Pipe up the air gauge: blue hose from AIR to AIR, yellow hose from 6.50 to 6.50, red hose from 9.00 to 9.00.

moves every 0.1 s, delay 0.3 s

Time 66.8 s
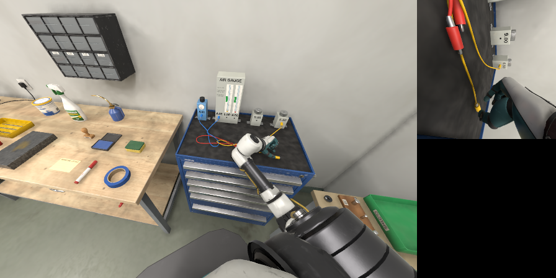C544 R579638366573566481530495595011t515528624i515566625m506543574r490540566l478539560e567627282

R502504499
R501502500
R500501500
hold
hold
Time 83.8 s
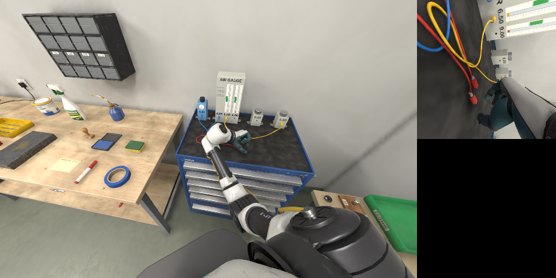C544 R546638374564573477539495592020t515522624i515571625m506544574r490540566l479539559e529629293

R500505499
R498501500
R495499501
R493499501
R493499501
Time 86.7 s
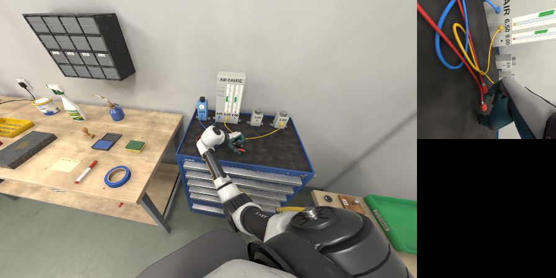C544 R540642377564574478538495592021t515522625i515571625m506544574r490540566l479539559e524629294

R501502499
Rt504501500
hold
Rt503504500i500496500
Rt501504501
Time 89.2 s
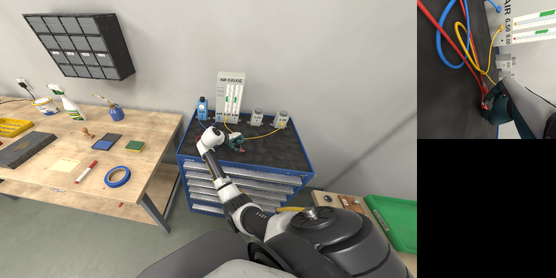C544 R540643377565573478539494592002t513534624i516557626m506544570r490540561l479539555e524629294

hold
Rm500500497r499501498l500501498
hold
Rm500501497r500501499l500501499
hold
R499498499500500500500t503515495i503485494r500501499
R500493499t503517495i503483494r499501499
R500486499500499500500t503517494
R501478503500494500500t502513496i501488496
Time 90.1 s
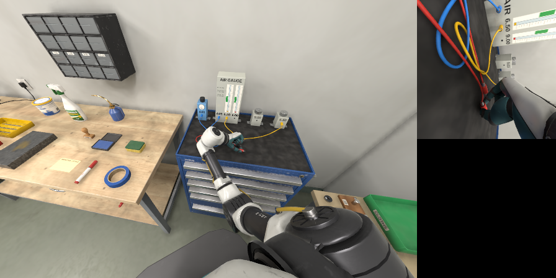C544 R540643377565573478539494592002t513534624i516557626m506545563r490542557l478541551e524629294

R501474507500489500500t502508498i501492498
R502474513499482500500i501492497m500500501
R502476518499475500500r500500501l500500501
R502479521499470499500t502510497i502490496
R502481523500467499500t502512497i502489497
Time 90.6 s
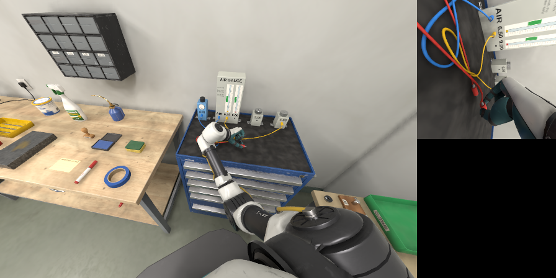C544 R540634380567573484528495596003t514534625i516558626m506545562r489543556l478542551e524628294

R501483523500466500500t501513496i502488496r500500499l501500500
R500487523500467500500t501515495i502486495l501500499
R499490522499468500500t501516495i502484494m500500499r500501499
R498493522499469500500t502517494i503483493
R497494521499469500500
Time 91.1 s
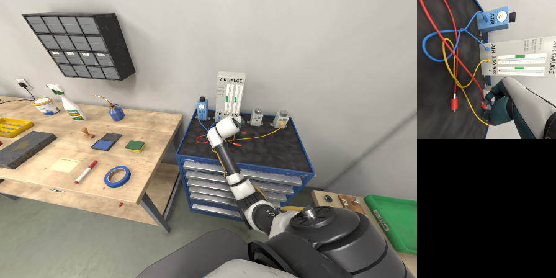C544 R541625393566572520474496597002t514534625i516557626m506545563r490542557l478542552e535628295

R496496520499470500500
R496497520499471500500
R496499519499472501500
R496500518499473501500
R497500517499474501500
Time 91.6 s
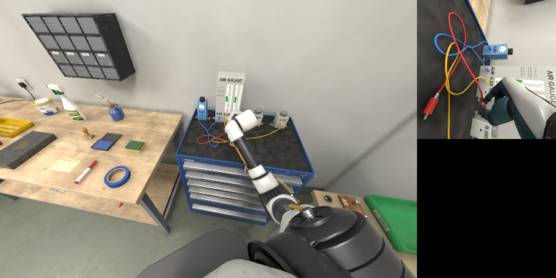C544 R539623406548572550428499570002t513534624i516556626m506545563r490543556l478542551e555623299

R497501515500477501500
R498501514500481501500
R498502511500485500500
R498501509499488500500
R499503508499492500500t502515495i502486495
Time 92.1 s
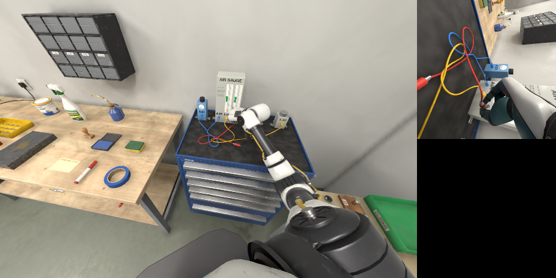C544 R536624415521573565405499532002t513534624i516556626m506545563r490543556l478542551e567613305

R500503507t501510497i501491497
R499502504500498501500t501509498i501492498m500500501
R499499500l500500501
R500498498500500500500r500499501
R500498498m500500501
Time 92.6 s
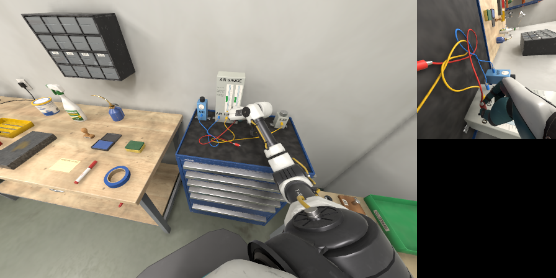C544 R536626421512573567401500517003t513533624i516557626m506545563r490543556l478542551e566609310

hold
hold
hold
R499500500t501513496i502487495
R500503501t502514495i503485494r500501499
R501507503499501500500t502515495m500500499l500500499
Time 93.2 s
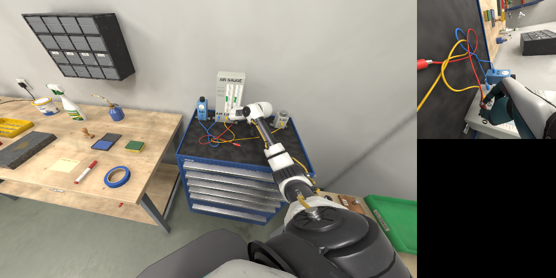C544 R536626421511574567401500517003t513534625i516557626m507545564r490542557l478542552e566609311

R501509505
R501509507i502487495
R501508508499500499500
R501504508
R500502506
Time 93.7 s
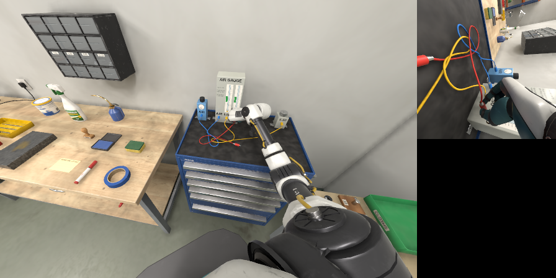C544 R536630423511574566402500518002t513534625i517556626m507545563r490543556l478542551e564609312

R501499505
R501499504
R501497504
R500498503
R500497503
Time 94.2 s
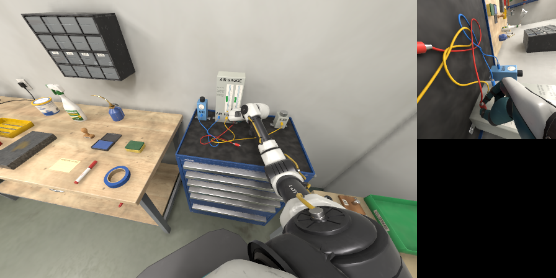C544 R537633427512575565402501518002t513534624i517557626m507545563r490543556l478542551e560607315

R500498502
R500498502
R500498502
R500497502
R500498502t503518494i501484493
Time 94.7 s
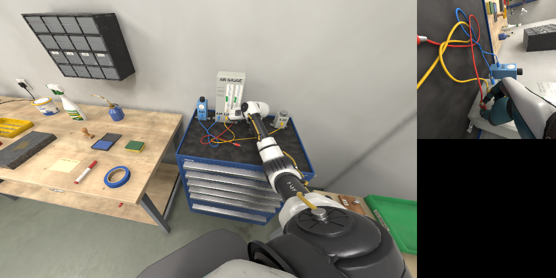C544 R537633430512575565402501517002t513534624i517557626m507545563r490543556l478542551e558606317

R500498503t503520493i502481492
R501498504t504523491i504479491
Rt503526490i504477490
R502498504t502528488i505474488
R502498504500501500500t502529487i506472486
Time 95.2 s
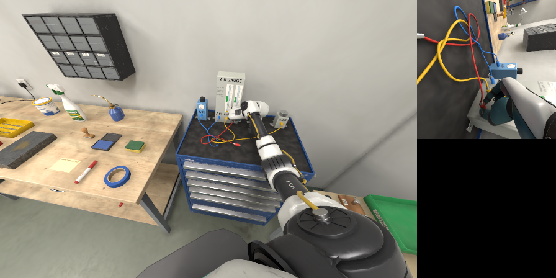C544 R537633431512575565402500517002t515534625i516556625m507545563r490543556l478542551e556605319

R501498503t502529488
Ri505472486
hold
hold
R502499503t502531486i506469484
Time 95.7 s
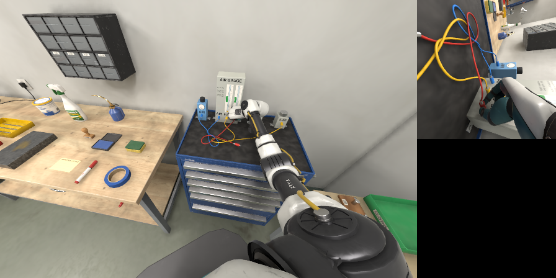C544 R538632432512575565402500518001t516535624i516556626m507545563r490543556l478542551e556604320

R503499505501499500500t501532485i506468483
R503499506
R503498506501499499500
R503499507
R503499508501499499500
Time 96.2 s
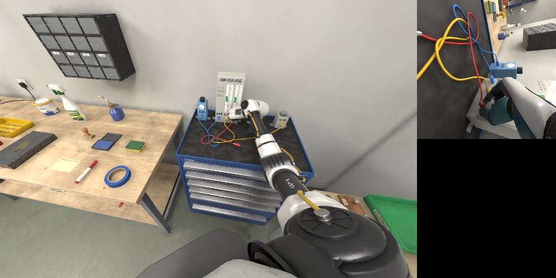C544 R538632432511575565401500517001t516535624i517556626m507545563r490543556l478542551e556603321

R503499509t503532485
R503498509
R503499508501500500500
R503498507501499500500
hold
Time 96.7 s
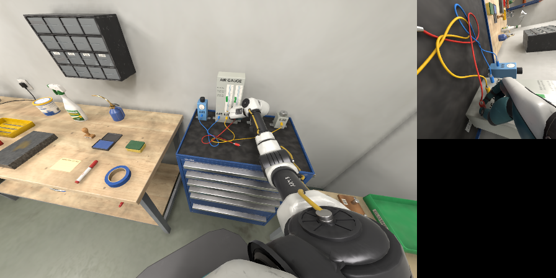C544 R538632434510575565401500515001t516535624i517557626m507545563r490543556l478542551e555601323

R503499507
hold
hold
R502500504501501499500
R501500502501502499500
R500500500501503499500
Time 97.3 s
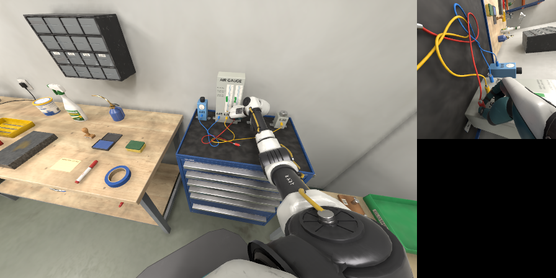C544 R538632434509575565401500514000t518535624i517556626m507545563r490543556l478542551e555600324

R500500499
R499500498500502500500
R499500497500502500500
R499500496
hold
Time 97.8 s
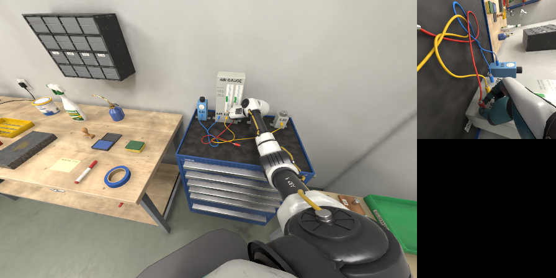C544 R538632433511575565401500516000t517535624i516556626m507545563r490543556l478542551e555602321

hold
Rt504532485
hold
hold
Rt502517494i503483493
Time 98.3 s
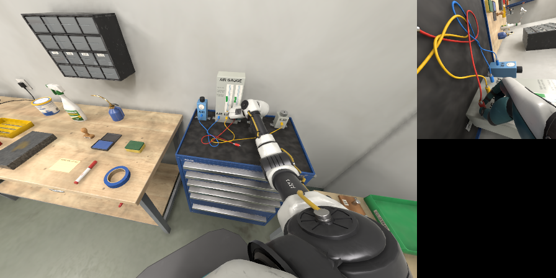C544 R538632432512575565402500518000t516535624i516557626m507545563r490543556l478542551e556603320

R500499498t499500500i500499500
Rt500498500i500502500
Rt500496500i500504500
Rt500493499i499508499m500500502r500499502l500499501
Rt500494500m500501504r500500504l501497503
Rt500497500i499504499m500500505r500499504l500499504
R499496498m500498507l501499503
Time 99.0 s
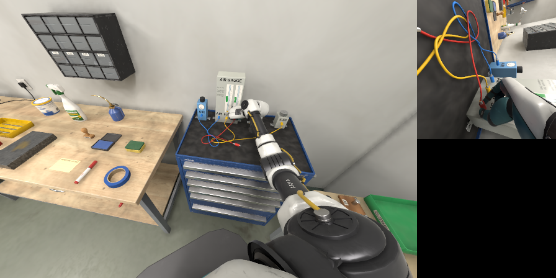C544 R538633432512575565402500518005t515532624i516560626m507545563r490543556l478542551e556603320

R499491497t500501500i500499500r500497504l500501504
R499485495500501500500r500498504
R498479492500503500500m500500502r500499504l500500503
R496479489501506499500m500500502
R495482486501512499500r500500502
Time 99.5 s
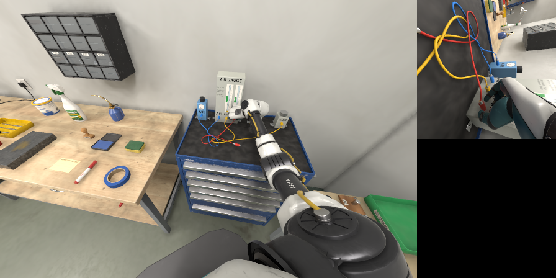C544 R538632432512575565402500518012t515528624i515566625m507543571r490541561l478540556e556603320

R493488483501517499500l501500501
R492491481501520498500m499501501
R491494480502523498500
R491496481502524498500
R492498481502524498500l500499500
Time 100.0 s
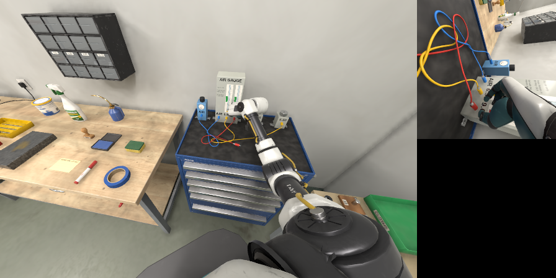C544 R537624427522574563406501533011t515528624i515565625m507543573r490540566l478540559e557609315

R492498481502525498500
R492499481502526498500
R491500481502527498500
R492501481502527497500
R492503480502528497500
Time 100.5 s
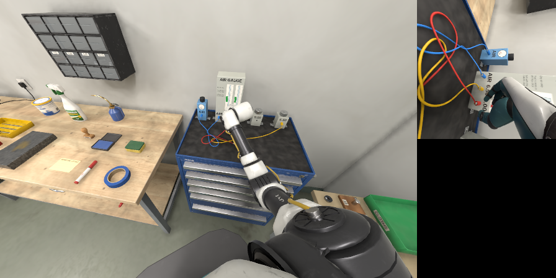C544 R534622417548572550427501568012t515528624i515565625m506544574r490540566l479539559e545619308

R492503480502529497500
R491504479502530497500
R491505479502531497500
R492506479502531498500
R493506480502530498500
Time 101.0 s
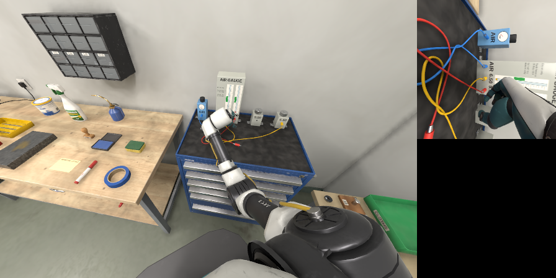C544 R531624406569569524468500595012t515528624i515565625m506544574r490540566l479539559e525622304

R494507482502528498500
R495507484501524498500
R496509487501519498500
R497510490501515499500
R498511493501509499500
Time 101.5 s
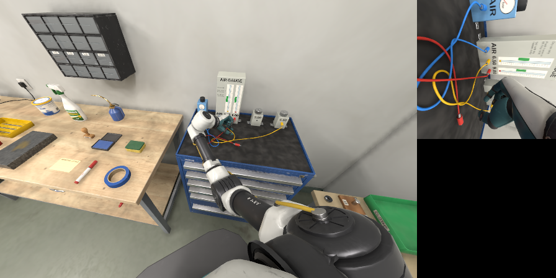C544 R528628395574566487520496598012t515528624i515565625m506544574r490540566l479539559e513617306

R499511496
R500508498
hold
hold
hold
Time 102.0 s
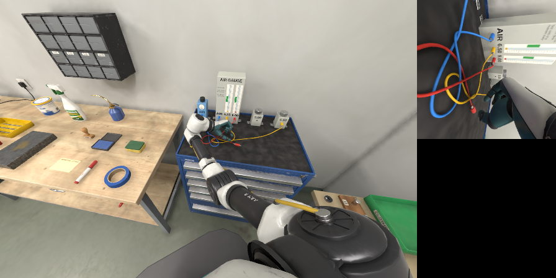C544 R527634391571565472541494591012t515528624i515565625m506544574r490540566l479539559e510614308

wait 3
R503500497
R507502495500500501500
R511505493
R513507493
R513509493
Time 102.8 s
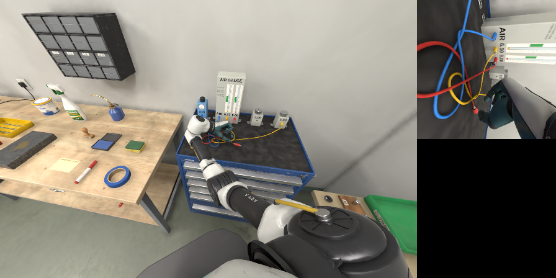C544 R528635390571565472541494591012t515528624i515565625m506544574r490540566l479539559e510615308

R511509494499500500500
R508508495
R506506496
R504505497
R502503497
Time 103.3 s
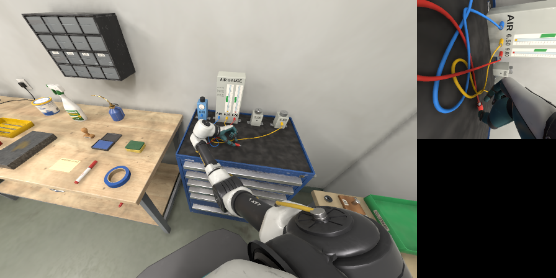C544 R534640388570565471541495591012t515528624i515565625m506544574r490540566l479539559e515619305

R501502498
R500501498
hold
hold
hold
